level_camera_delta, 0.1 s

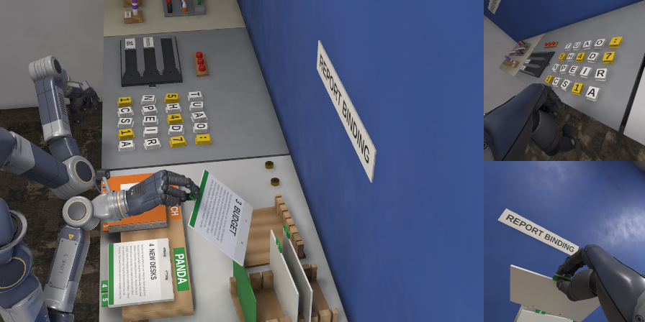R -110 977 1250, 88 42 21, 45 -89 -10, 0, tips 15 40 124, 24 53 126, 6 54 125, -10 42 56, -22 41 51. L -454 1137 1808, 0 100 -1, -45 0 -89, 17, tips 17 -24 106, 17 -70 107, 6 -44 74, -10 -40 66, -22 -40 59. Base. Camera 2135, 0 58 81, 100 0 0

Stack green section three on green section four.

R448527507497500484501t503521491i497488495m500490494r500500500l501500501 L500500500t500500500i500500500m500500499r500500500l500500500 B500500500
